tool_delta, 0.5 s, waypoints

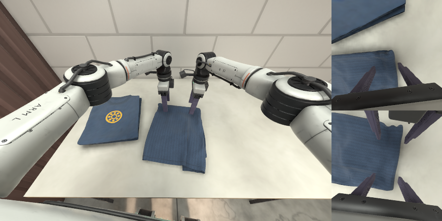R 146 438 459, -6 100 1, 14 0 99, 83. L 5 440 479, 7 100 -1, 14 0 99, 82. Base. Head 8 46. Camera 506, 0 72 70, 100 0 0

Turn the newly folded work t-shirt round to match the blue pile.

R495509515500501500511 L500508514500500500516 B500500500 E500500
